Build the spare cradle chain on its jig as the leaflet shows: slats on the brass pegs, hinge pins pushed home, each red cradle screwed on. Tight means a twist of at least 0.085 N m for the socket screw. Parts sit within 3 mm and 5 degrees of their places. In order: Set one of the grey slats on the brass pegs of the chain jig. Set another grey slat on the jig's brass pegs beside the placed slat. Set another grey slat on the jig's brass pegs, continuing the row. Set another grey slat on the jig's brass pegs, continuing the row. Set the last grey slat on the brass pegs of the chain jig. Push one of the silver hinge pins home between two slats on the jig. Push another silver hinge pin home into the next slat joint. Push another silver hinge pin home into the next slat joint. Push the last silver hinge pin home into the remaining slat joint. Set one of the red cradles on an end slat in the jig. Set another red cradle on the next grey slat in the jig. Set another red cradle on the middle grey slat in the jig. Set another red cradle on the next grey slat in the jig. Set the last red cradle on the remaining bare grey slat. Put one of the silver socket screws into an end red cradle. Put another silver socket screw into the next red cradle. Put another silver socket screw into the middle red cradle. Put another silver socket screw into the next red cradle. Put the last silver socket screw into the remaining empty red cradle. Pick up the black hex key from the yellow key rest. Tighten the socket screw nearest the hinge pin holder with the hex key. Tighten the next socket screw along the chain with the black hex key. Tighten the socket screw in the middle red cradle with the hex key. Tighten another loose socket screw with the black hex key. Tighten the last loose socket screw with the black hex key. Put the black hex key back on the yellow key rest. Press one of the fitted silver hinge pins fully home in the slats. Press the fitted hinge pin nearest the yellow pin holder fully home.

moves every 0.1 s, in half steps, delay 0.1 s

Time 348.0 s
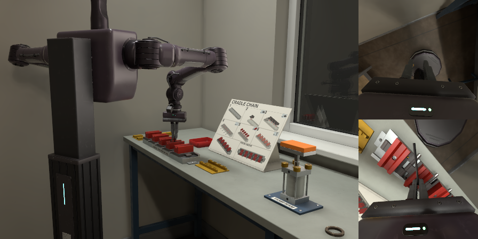C510 R492596658500600500402500520004e535501604 L369587693500600500600500506026e306496663

R503500499500396500500
R503498499500396500500
R503498499500396500500
R503498499500396500500
R503500499500396500500
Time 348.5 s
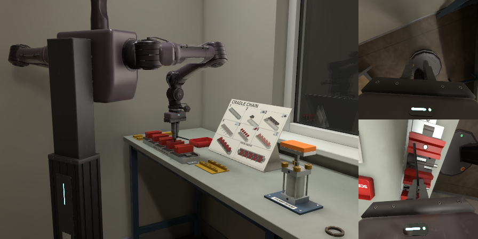C510 R493596658500600499437499422004e534495606 L369587693500600500600500506026e306496663

R503500499502396501500
R501500498500396500500
R500498500500396500500e489474515
R500498500500396500500
R500498500500396500500
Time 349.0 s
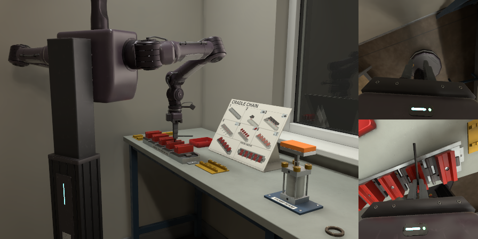C510 R493597659501600499531499405004e533490609 L369587693500600500600500506026e306496663

R499498497500396500500
R499500497500396500500e488474513
R499500497500396500500
R498498499499396502500e491488510
R498498499499396502500
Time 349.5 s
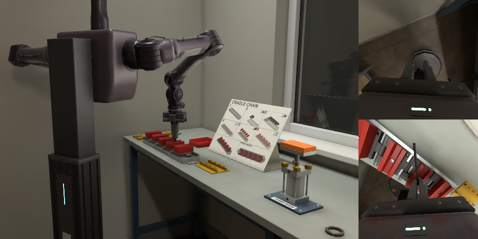C510 R493597659501600500594499465004e529483612 L369587693500600500600500506026e306496663

R501500498502396501500e500500500
R499498496502396501500e503504497
R499498496500396500500e503506499
R499498497500396500500
R499500496500396500500e497498503
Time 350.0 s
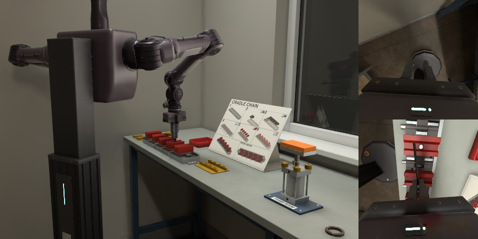C510 R492597659500600500574499567004e529483612 L370587693500600500600500506026e306496663

R499500496500394500500e503510499
R499500496500400500500
R501498496500422500500e497498503
R501498496500448500500
R499500496499474502500
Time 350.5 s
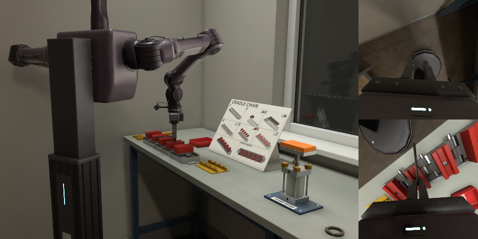C510 R492597659500600500498500600004e529482612 L369587693500600500600500506026e306496663

hold
hold
R503500499
R503502499
R501504498
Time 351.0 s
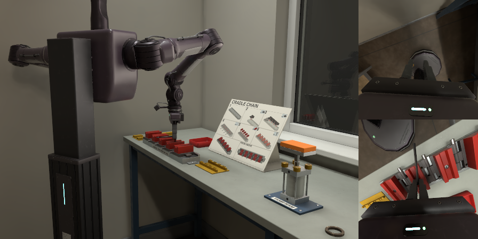C510 R492597659500600500491500600004e529482612 L369587693500600500600500506026e306496663

R501504498
R501504498
R501504496
hold
hold
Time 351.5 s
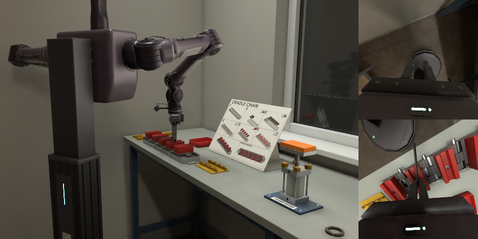C510 R492598659500600500491500600004e529483612 L369587692500600500600500506026e306496663

R503502499500544500500
R502500501501590498500
R503500499501604498500
R501498498502604501500e506522495
R501498498502604501500
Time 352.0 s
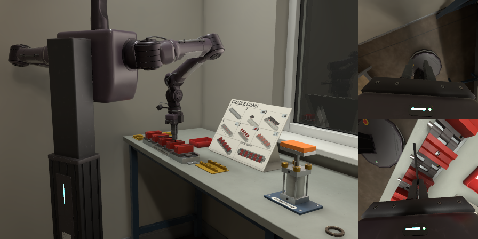C510 R492598659500600500551500586004e531487611 L370587693500600500600500506026e306496663

R501498498500604500500
R503498499500604500500
R503498497500604500500
R501498496500606500500
R501500496500606500500e503520497
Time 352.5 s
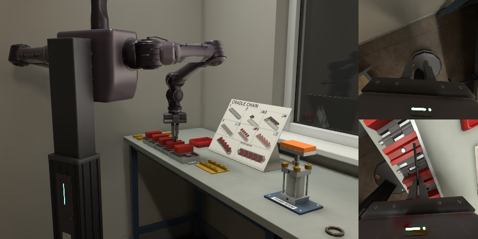C510 R493598659501600500600499504004e533494608 L369587693500600500600500506026e306495663

R501500496500604500500
R500498494500604500500
R500498494499604502500
R499500496499604502500
R497500495500604500500e501518496
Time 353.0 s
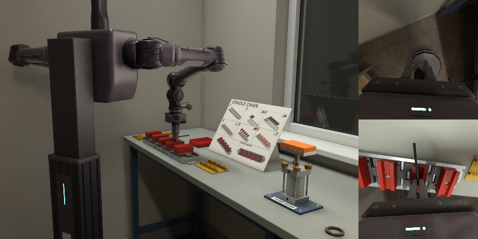C510 R494598659501600499557499418004e534500606 L370587693500600500600500506026e306496663

R497500495502604501500
R495498494501604503500e501502498
R495500494499604502500e499492504
R495500496499604502500
R495498496501604503500e501508496
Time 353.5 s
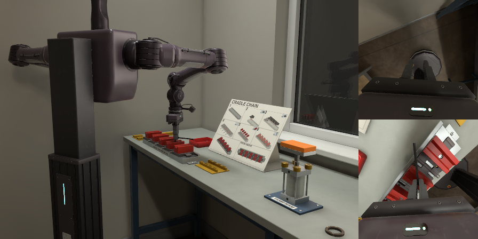C510 R494598658501600499462500408004e535502605 L370586693500600500600500506026e306496663

R495498496501604503500e500498500
R495498496499604502500
R494498498500604500500e499500502
R496500499502604501500e499496502
R496498499502606501500
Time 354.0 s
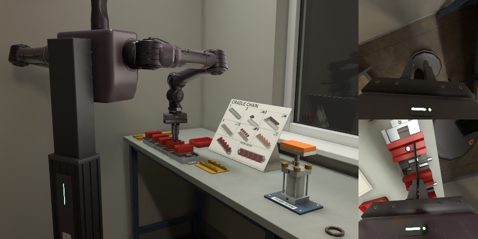C510 R493598658500600499404500472004e535503604 L370586693500600500600500506026e306496663

R496498501502602501500
R498500499501578503500e498512499
R498500499501550503500
R500500500502526501500
hold
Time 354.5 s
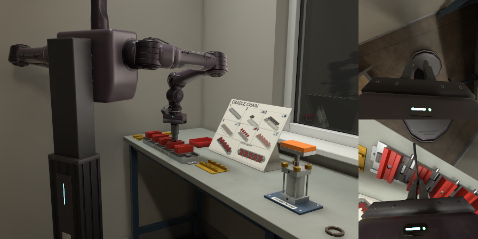C510 R492598658500600500414500551004e535505603 L369587692500600500600500506026e306496663

hold
R501492498
R501488498500492500500
R501490498500454500500
R501494496500416500500
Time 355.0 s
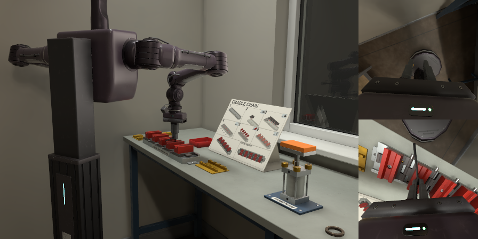C510 R492597658500600500412500547004e535505603 L369587693500600500600500506026e306496663

R504498495500400500500e498482508
R503500497500396500500
R503500499500396500500
R503498499500396500500e498480508
R503498499500396500500
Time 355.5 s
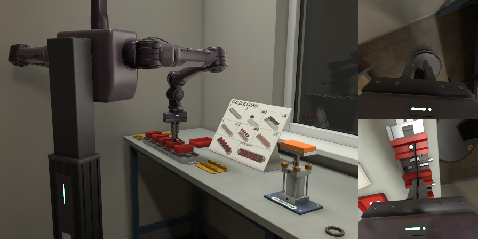C510 R493597658500600500411500454004e535501604 L369587693500600500600500506026e306496663

R503498499500396500500e494476513
R503500499500396500500
R503500499500396500500
R501498498500396500500
R500498500500396500500e492476512
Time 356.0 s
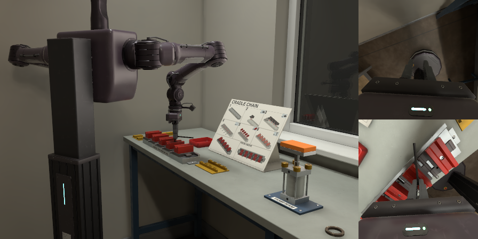C510 R493597658500600499490499401004e534495607 L369587693500600500600500506026e306496663

R500500500500394500500
R500498500500396500500
R498498499500396500500e493474510
R499500497500396500500
R499498497500396500500e488472513
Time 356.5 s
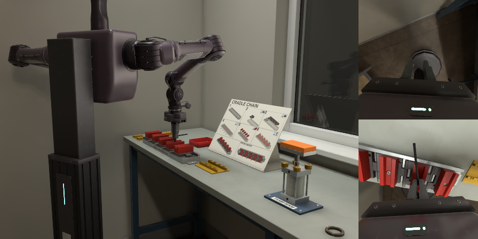C510 R493597659501600500578499438004e532489610 L369586693500600500600500506026e306496663

R499500497499396502500
R499498497499396502500
R499498497502396501500e497494503
R499500497502396501500e499502502
R499500497500396500500e499502502
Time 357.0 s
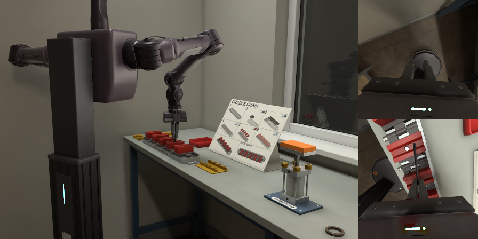C510 R492597659501600500595499532004e529483612 L369586693500600500600500506026e306496663

R499500496500396500500
R499498496500396500500e500502500
R499498496500396500500
R499500496500400500500e503506499
R501498498500422500500
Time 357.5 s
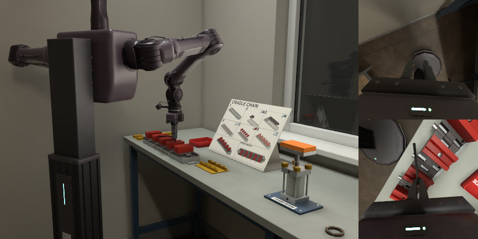C510 R492597659500600500525499597004e529482612 L369587693500600500600500506026e306496663

R501500496500448500500
R501498496500474500500
R501498496500492500500
hold
hold
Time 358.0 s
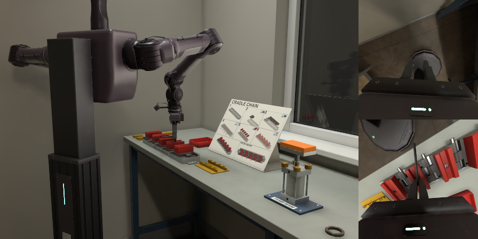C510 R492597658500600500492500600004e529482612 L369587693500600500600500506026e306496663

R499500497
R499502497
R499504496
R501506496
R501506498
R501506498
R501504496
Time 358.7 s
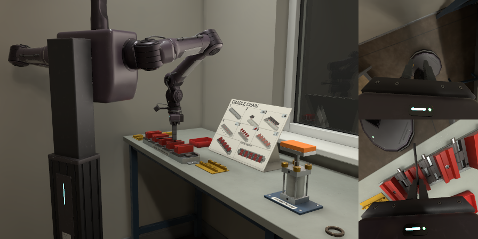C510 R492598658500600500492500600004e529483612 L369587693500600500600500506026e306496663

hold
hold
R501500498500544500500
R501500498500588500500
R501500498500604500500
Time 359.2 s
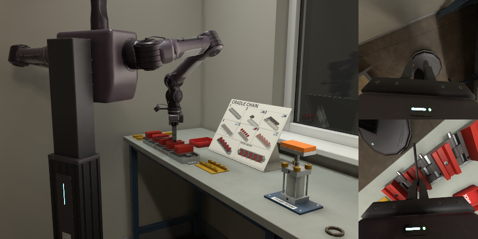C510 R492599659500600500515500599004e529484612 L369587693500600500600500506026e306496663

R501500498500604500500
R501500498500604500500
R501500496500604500500
R501500496502604501500
R501500496501604503500
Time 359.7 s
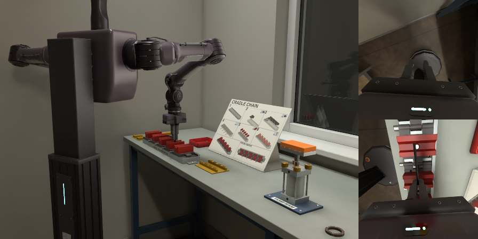C510 R492599659501600500587499550004e532492609 L369587693500600500600500506026e306496663

R502500494499604502500e503520497
R500500494497604501500
R500500494498604499500
R500500494500604500500
R498500493499604502500
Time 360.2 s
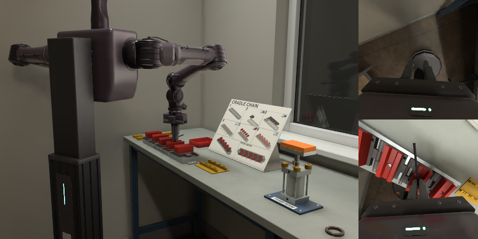C510 R493599659501600500584499446004e534498607 L370587693500600500600500506026e306495663

R498500493499604502500e501518496
R496500492499604502500
R496500492499604502500
R495500494499604502500e499498502
R495500494499604502500
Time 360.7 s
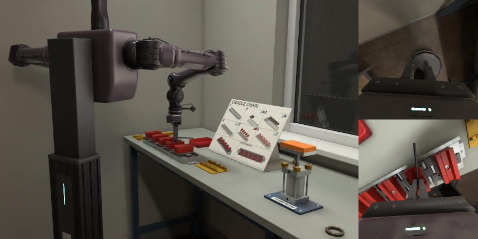C510 R494599658501600500500500400004e535504604 L370587693500600500600500506026e306496663

R494500494499604502500e501508498
R493500496501604503500e499496502
R493500496501602503500e500500500
R492500498499602502500e501510498
R494500498499604502500e499500502
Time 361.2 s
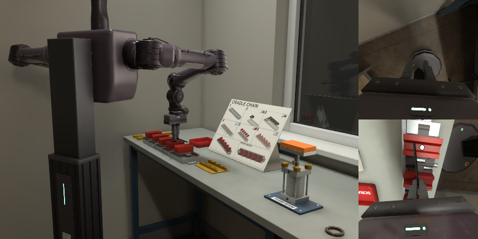C510 R493599658501600500416501445004e535503604 L370586693500600500600500506026e306496663

R494500498501604503500e500500500
R494500498501604503500
R496500499501600503500
R496500499502578501500e497510501
R498498499500552500500
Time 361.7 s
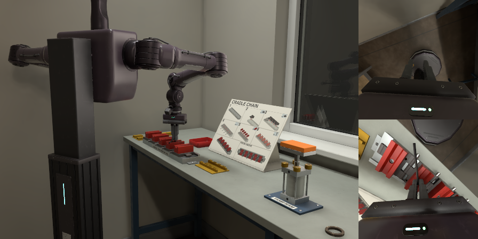C510 R492599658500600500407500537004e535506603 L369587693500600500600500506026e306496663

R499492497499526502500
R499486497501500503500
R501488498502456501500e501478504
R503494497500416500500e495462517
R503498497500398500500
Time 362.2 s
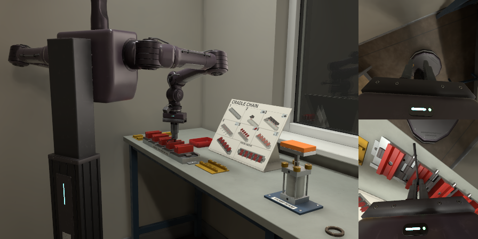C510 R492597658499600500405499531004e535504603 L369587692500600500600500506026e306496663

R503498499500396500500
R503500497500396500500e494480513
R503498499500396500500
R503498499500396500500
R503500499500396500500
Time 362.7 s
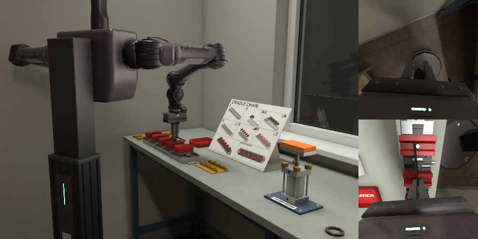C510 R493597658500600499422499437004e534497606 L369587693500600500600500506026e306495663

R503498499502396501500
R501500498500396500500
R500500500500396500500
R500498500500396500500e492476512
R501498498500396500500
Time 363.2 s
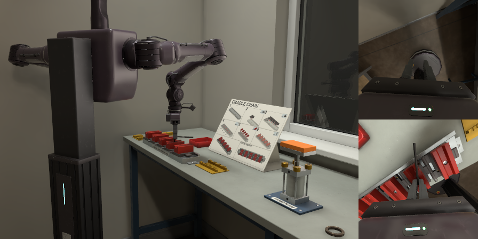C510 R493597658500600499511499401004e533493608 L369587693500600500600500506026e306495663

R501500498500396500500
R500500500502396501500e488476513
R498498499502396501500
R499498497500396500500
R499498497500396500500e491490510
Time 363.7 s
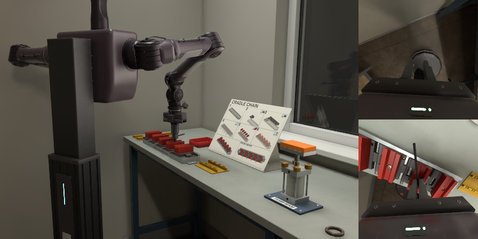C510 R493597659501600500589499455004e530485611 L369587693500600500600500506026e306496663

R498498499500394500500
R499500497500396500500e494492506
R499500497500396500500e503504499
R499498496500396500500
R499498496499396502500e503502497
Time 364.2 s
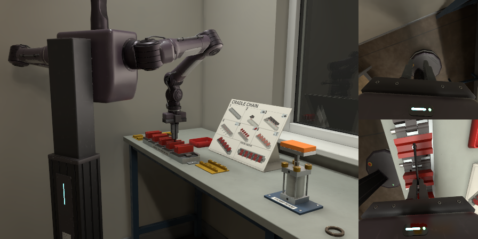C510 R492597659501600500586499551004e529483612 L369587693500600500600500506026e306496663

R499498496500396500500
R499500496500396500500e499502502
R499498496500400500500e503510499
R501500496500422500500
R501500496500448500500
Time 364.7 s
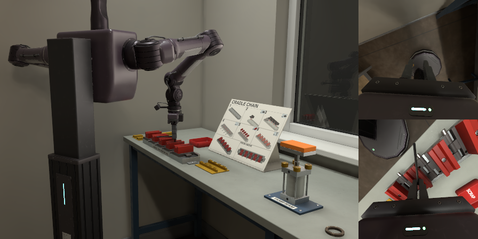C510 R492597658500600500516500599004e530483612 L369587693500600500600500506026e306496663

R499500496500474500500
R499498497
R501498498
hold
hold
R501500496
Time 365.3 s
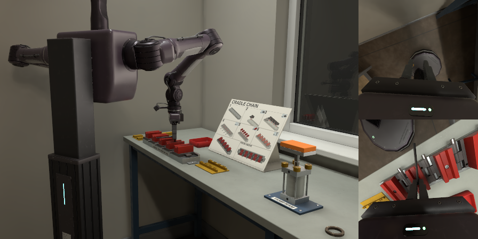C510 R492597658500600500492500600004e529482612 L369587693500600500600500506026e306496663

R501502496
R501504496
R501506498
R501506498
R501506496
hold
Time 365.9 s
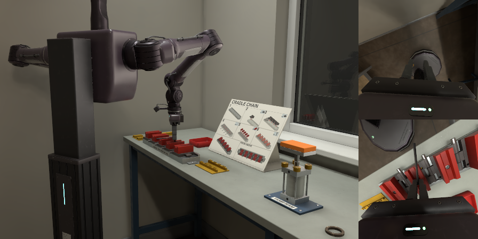C510 R492599658500600500492500600004e529483612 L369587693500600500600500506026e306496663

hold
hold
R503500499500544500500
R503500499500588500500
R503500499500604500500
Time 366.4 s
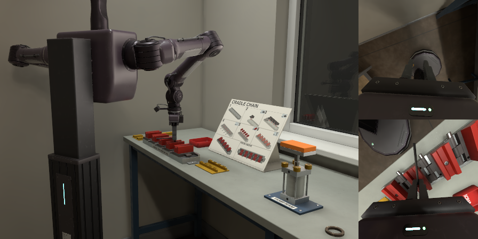C510 R492599659500600500515500599004e530484612 L369587693500600500600500506026e306496663

R503500499500604500500
R503500499500604500500
R503500497500604500500
R503500497500604500500e506518494
R502500494500604500500
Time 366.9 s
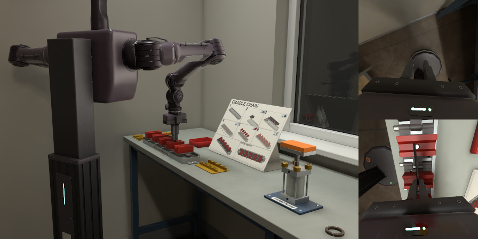C510 R492599659500600501591500541004e533492609 L369587693500600500600500506026e306496663

R502500494500604500500
R502500494498606499500
R500500494497604501500
R500500494500604500500
R500500494500604500500e501520496
